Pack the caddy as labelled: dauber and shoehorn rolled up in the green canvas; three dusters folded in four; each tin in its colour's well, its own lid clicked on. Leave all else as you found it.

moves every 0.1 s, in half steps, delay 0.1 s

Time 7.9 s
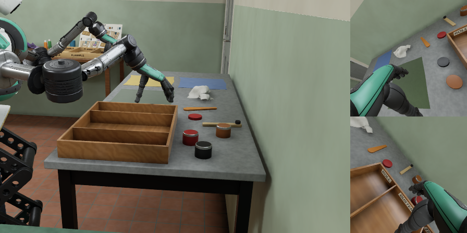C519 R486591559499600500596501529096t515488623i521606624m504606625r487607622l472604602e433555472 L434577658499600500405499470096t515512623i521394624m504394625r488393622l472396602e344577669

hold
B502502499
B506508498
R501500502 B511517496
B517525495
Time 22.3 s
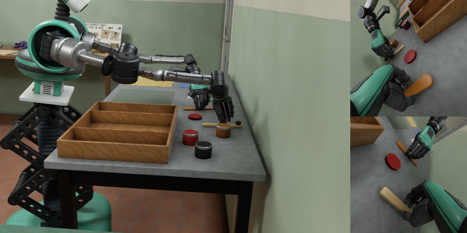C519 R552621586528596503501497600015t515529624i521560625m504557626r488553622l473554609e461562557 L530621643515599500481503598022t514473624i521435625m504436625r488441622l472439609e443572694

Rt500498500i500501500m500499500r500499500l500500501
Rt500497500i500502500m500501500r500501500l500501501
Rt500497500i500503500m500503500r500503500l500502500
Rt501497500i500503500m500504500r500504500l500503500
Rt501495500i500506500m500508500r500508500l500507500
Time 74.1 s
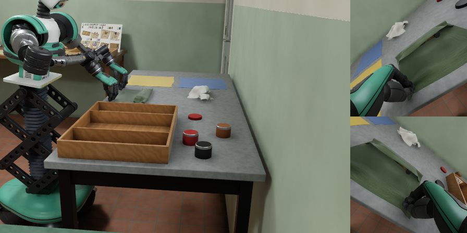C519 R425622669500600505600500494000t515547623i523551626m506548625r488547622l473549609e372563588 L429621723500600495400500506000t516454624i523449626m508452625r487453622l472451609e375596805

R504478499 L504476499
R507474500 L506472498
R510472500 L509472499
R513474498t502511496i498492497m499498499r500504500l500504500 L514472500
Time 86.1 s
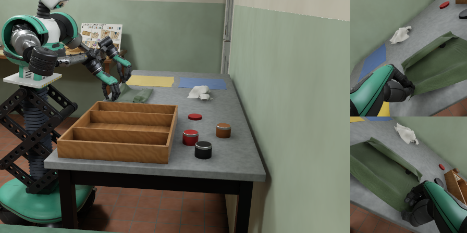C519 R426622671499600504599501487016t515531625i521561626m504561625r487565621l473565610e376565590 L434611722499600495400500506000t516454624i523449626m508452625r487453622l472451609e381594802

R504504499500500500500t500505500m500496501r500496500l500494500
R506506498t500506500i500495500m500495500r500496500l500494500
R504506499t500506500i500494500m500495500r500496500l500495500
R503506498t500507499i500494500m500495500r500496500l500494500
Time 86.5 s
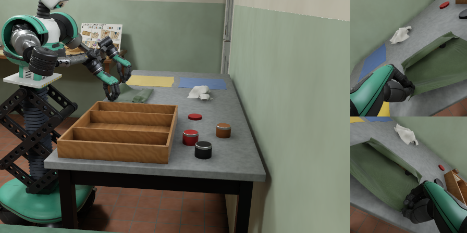C519 R426622671499600504599501487005t515535625i521555626m504554625r487559621l472557609e376565591 L434611722499600495400500506000t516454624i523449626m508452625r487453622l472451609e381594802

R505506497t500508499i500494499m500495500r500496500l500494500
R503506498499500498500t500508499i500494498m500495500r500496500l500494500
Rt499507499m500495500r500496500
Rt499508499r500495500
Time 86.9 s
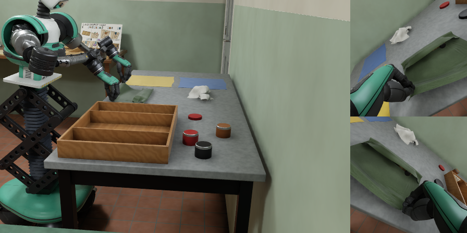C519 R427622671500600504599500488000t515539625i522550625m504549625r487555621l472551610e376565591 L434611722499600495400500506000t516454624i523449626m508452625r487453622l472451609e381594802

Rt500507499i499499500m500499500r500494500
Rt501517493i499492497m501496497r500494500
Rt503529487i498485494m501492496
Rt504535482i498481491m501490495
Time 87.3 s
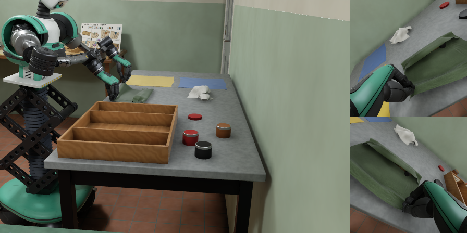C519 R427622671500600503599500488000t516542625i522550626m504549625r487548622l472549609e376565591 L434611722499600495400500506000t516454624i523449626m508452625r487453622l472451609e381594802

hold
hold
Rt503532483i498480491
hold
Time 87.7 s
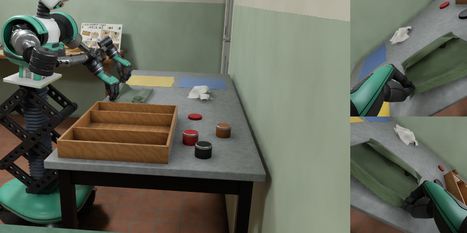C519 R427622671500600503599500488000t516544624i521552626m505548625r487547621l472549609e376565591 L434611722499600495400500506000t516454624i523449626m508452625r487453622l472451609e381594802

R500500500
R500496500
R502492499
R504484499
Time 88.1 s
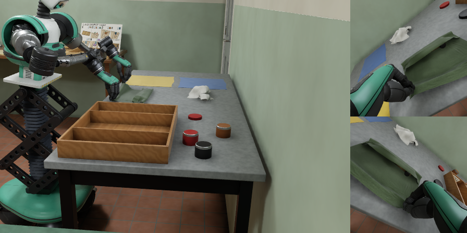C519 R427621671500600503599501487000t516545624i521552626m505549626r487547621l472549609e376565591 L434611722499600495400500506000t516454624i523449626m508452625r487453622l472451609e381594802

R504478499
R506476498
R508476497503498500500
R512478496
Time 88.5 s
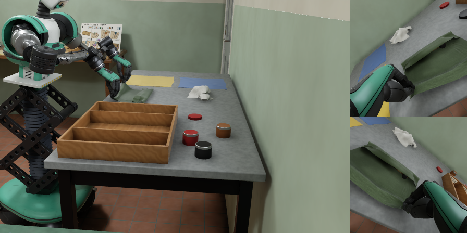C519 R429616670500600504599501488000t515545624i521552626m505549627r487547621l472549609e376563590 L434611722499600495400500506000t516454624i523449626m508452625r487453622l472451609e381594802

R512480496502498499500
R510484497502498499500
R506490498
R502494499500498500500
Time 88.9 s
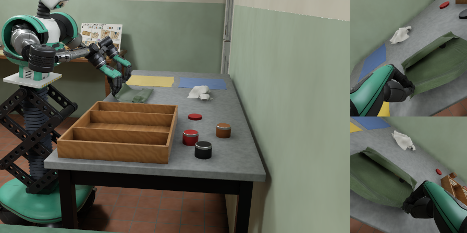C519 R431613670500600505599501489000t516545624i521552626m505549627r487547621l472549609e376561589 L434611722499600495400500506000t516454624i523449626m508452625r487453622l472451609e381594802

hold
R500500500
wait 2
R504494499 L506494501501500502500
R510486497501498502500 L513488501
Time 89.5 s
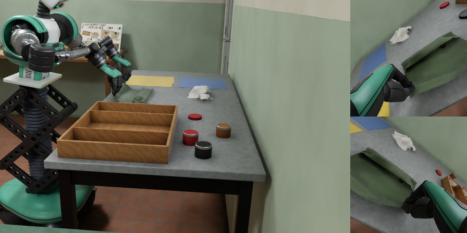C519 R431613670500600505599500490000t516545624i521552626m505549627r487547621l472549609e376561589 L434611722499600495400499506000t516454624i523449626m508452625r487453622l472451609e381594801

R519478496501496504500 L523482501500500503500
R528474495501496504500 L529480499501500504500
R532474497501496504500 L533478501499500506500
R534476496501496504500 L534478500499500506500
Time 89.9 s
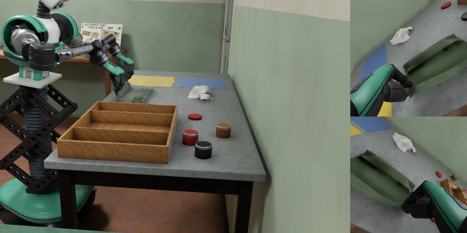C519 R436608669497600506600503492000t516545624i521552626m505549627r487547621l472549609e377559590 L439607723496600495400497506000t516454624i523449626m508452625r487453622l472451609e385593799

R537478496499498506500 L536480499499500506500
R537480496500500507500e518484512 L538482498502500506500
R538482498502500506500 L538482498502500506500
R539484497501500504500 L539484499499500506500
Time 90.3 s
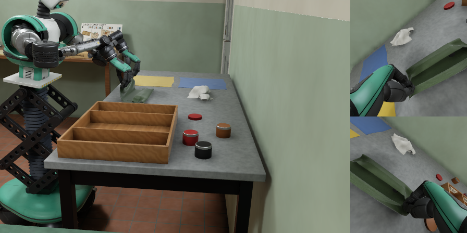C519 R443604668492600506599508494000t516545624i521552626m505549627r487547621l472549609e381556592 L447603722491600496401492506000t516454624i523449626m508452625r487453622l472451609e391591794

R539486497499500506500 L538486498499500506500
R539488497500500507500 L538490498500500507500
R539494497500500507500 L540494498500500507500
R540498498500500507500 L542498497501498504500
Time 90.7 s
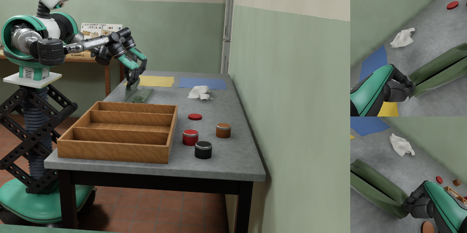C519 R451602667487599506599513494000t516545624i521552626m505549627r487547621l472549609e385556596 L455601722486599496401486507000t516454624i523449626m508452625r487453622l472451609e396588789

R540502498502500506500 L540502498501498504500
R540506498501500504500 L540506498500500507500
R539510497499502506500 L540510498500500507500
R538512498500502507500 L538514498499500506500
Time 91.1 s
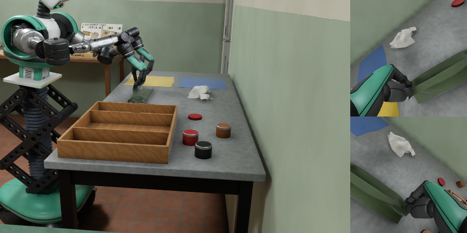C519 R460603667482598507598518494000t516545624i521552626m505549627r487547621l472549609e389556601 L464601721481598496402481506000t516454624i523449626m508452625r487453622l472451609e400586785

R538516498500500507500 L536516499499500506500
R535518497501500504500e518500522 L535518497501500504500
R528516498500500503500 L528516498501500504500
R520510498501500502500 L519512499
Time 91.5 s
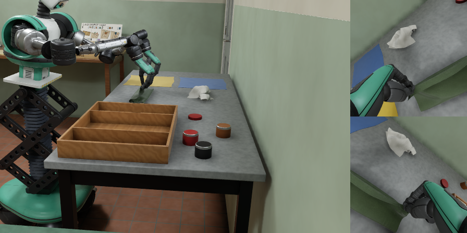C519 R468607666477597507597523494000t516545624i521552626m505549627r487547621l472549609e393557606 L472606721476597496403476506000t516454624i523449626m508452625r487453622l472451609e403584780

R509506499 L510506500
R503502500500500500500
hold
hold
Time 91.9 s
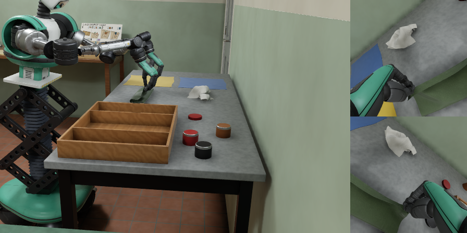C519 R470608666476597507597524494000t516545624i521552626m505549627r487547621l472549609e394557607 L473606721476597496403476506000t516454624i523449626m508452625r487453622l472451609e403584780

hold
hold
R502500499 L503500500
R507502500 L507502500501500502500
R513506501 L512504499
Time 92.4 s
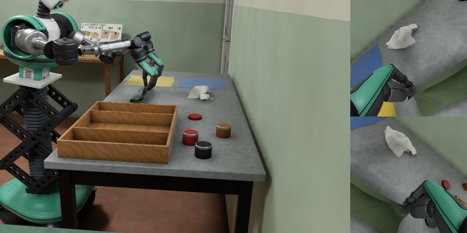C519 R470608666477597507597524494000t516545624i521552626m505549627r487547621l472549609e394557607 L474607721475597496403476506000t516454624i523449626m508452625r487453622l472451609e403584779

R516508498 L516508498
R516510498 L517510500
R517510500 L516510498
R514510500 L514510500
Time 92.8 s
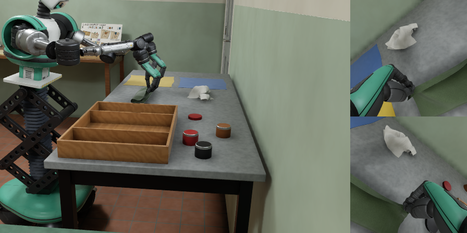C519 R474610666476597507597524494000t516545624i521552626m505549627r487547621l472549609e396558609 L477609721475597497403475506000t516454624i523449626m508452625r487453622l472451609e404583777

R514510500 L514512500
R514512500 L514514500
R514514500 L513514498
R512514499 L512514499
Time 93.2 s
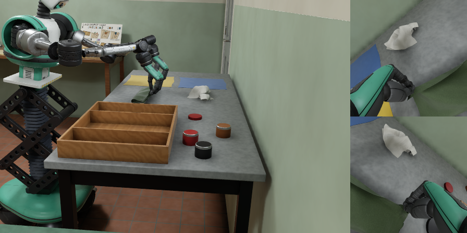C519 R477613666476597507597524494000t516545624i521552626m505549627r487547621l472549609e397559612 L480612720475597497403475506000t516454624i523449626m508452625r487453622l472451609e405583775

R510516500 L510516500
R509516499 L510516500
R509516499 L507516500
R506514498 L504514499
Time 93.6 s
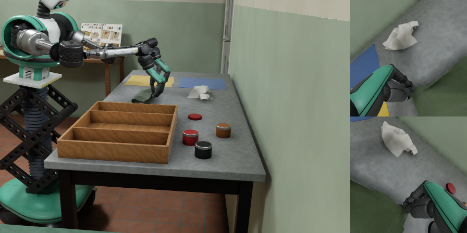C519 R479616666476597507597524494000t516545624i521552626m505549627r487547621l472549609e398561613 L483615720475597497403475506000t516454624i523449626m508452625r487453622l472451609e405583774

R503510500 L503510500
L502504499
L500502500
hold
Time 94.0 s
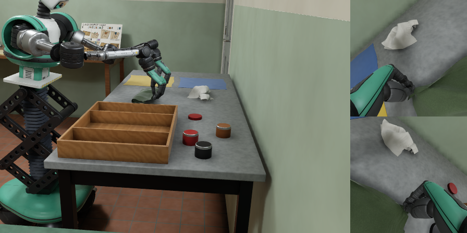C519 R480618666476597507597524494000t516545624i521552626m505549627r487547621l472549609e398561614 L483617720475597497403475506000t516454624i523449626m508452625r487453622l472451609e405584774

hold
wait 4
R503500500 L500500500
R506502501498500501500 L502500499
R507504500 L504502499
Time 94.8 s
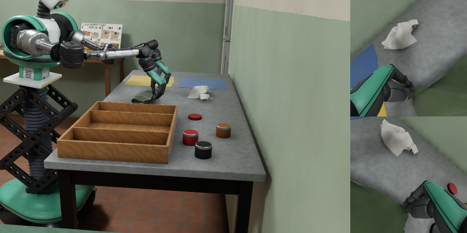C519 R480618666476597507597524494000t516545624i521552626m505549627r487547621l472549609e398561615 L483617720475597497403475506000t516454624i523449626m508452625r487453622l472451609e405584774

R509504499 L507504500498498501500
R512504499 L506506498
R510504500 L506506498499500498500
R510506500 L506506498
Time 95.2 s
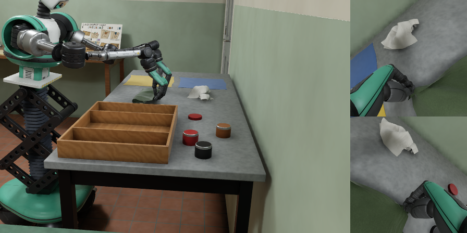C519 R482619666476597506597525494000t516545624i521552626m505549627r487547621l472549609e399562617 L484618720475597496403475506000t516454624i523449626m508452625r487453622l472451609e405584773

R510508500 L506506501
R509508499 L504506499
R507508500 L506506498
R507506500 L504506499
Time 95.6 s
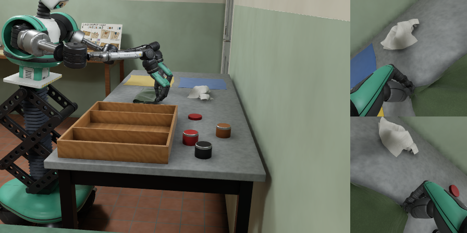C519 R484621665476597506597525494000t516545624i521552626m505549627r487547621l472549609e400562619 L486620720475597496403476506000t516454624i523449626m508452625r487453622l472451609e405584772

R504504499 L503504500
hold
R500500500
hold
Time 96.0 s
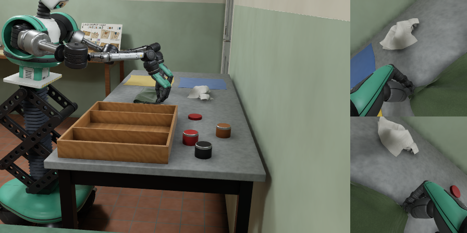C519 R485622665476597506597524494000t516545624i521552626m505549627r487547621l472549609e400563619 L486620720475597496403476506000t516454624i523449626m508452625r487453622l472451609e405584772

hold
Rt503527486i499482492m500491494r500502500l500501500 Lt502474486i496517492m497507495r500498500l500498500
Rt501510494i500494497m500502497r500508501l498507501 Lt501490495i498506497m497498499r500493500l499495500
Rt500489500i501508499m500510499r499515501l499516501 Lt500511500i498491500m498487501r499484500l499485501
Rt500483501i501512499m501514500r500518501l500518500 Lt501517501i498487500m500483501r500487500l499483501
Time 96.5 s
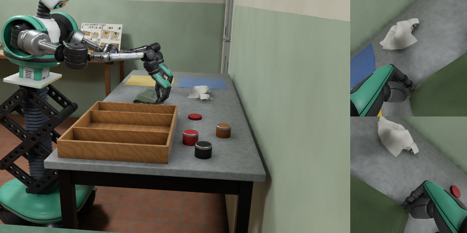C519 R485622665476597506597524494000t515545623i521554626m504553625r487554622l471557610e400563619 L486621720475597496403476506000t515454623i523447626m504449624r487446622l472445610e405584772

Rt500481501m500513500r500512500l502511499 Lt500518502i499489500m500485502r501493499l501488500
Rt500489501m500508500 Li499492500m500493500r501494500l501494499
Rt500496500m500503500 Lr500495500
hold
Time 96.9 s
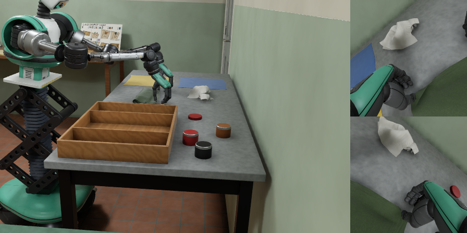C519 R485622665476597506597524494023t515528624i521565625m504565625r487566622l473567609e400563619 L486621720475597496403476506021t515471625i521435626m504435625r488435622l472433609e405584772

hold
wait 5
R502490499502500499500 L503490500
R503480498500500497500 L505480504500500497500
R504466492500500493500e497482485 L504468502500500493500
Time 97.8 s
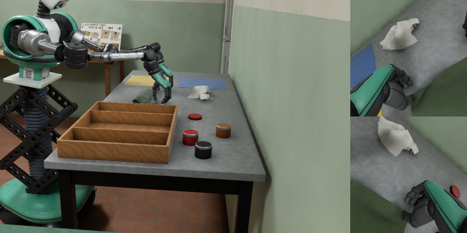C519 R486620665477597507597524494023t515528624i521565625m504566625r487566622l473567609e400562619 L487619720476597496403476506022t515472625i521435626m504435625r488434622l472432609e406583772

R501460487500498490500e493480476 L501462502500500490500e500492517
R498458480500498490500 L494462499500500490500e498494518
R495464472500500490500 L489468498500500490500e495498518
R494472475500500493500 L489478498500500493500
